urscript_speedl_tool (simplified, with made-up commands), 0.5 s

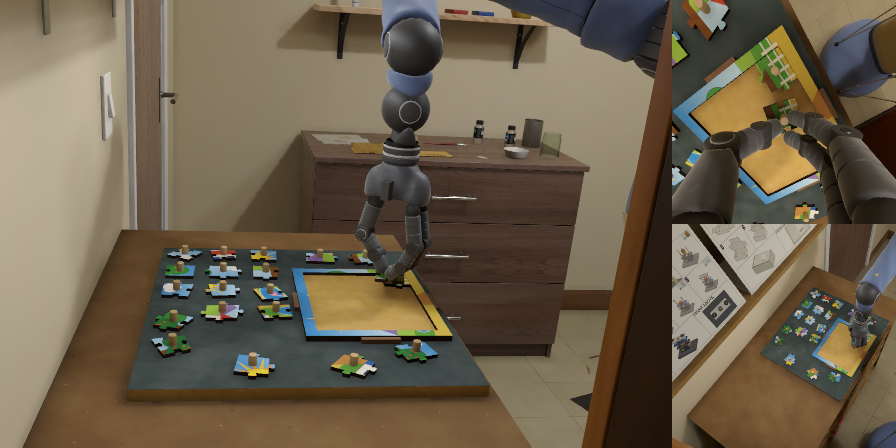R 120 427 1145, -1 100 0, 87 1 -49, 3, tips 0 -14 177, 15 14 179, -15 10 178. Base. Camera 510, 2 30 95, 100 -7 0

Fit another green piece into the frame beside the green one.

speedl(in_tool([0.035, 0.018, 0.036, 0.01, 0.00, -0.33]), a=5)
rq_move(255)
set_thumb([0.000, 0.000, 0.000])
set_index([0.000, 0.000, 0.000])
set_middle([0.000, 0.000, 0.000])
set_base([0.000, 0.000, 0.000])
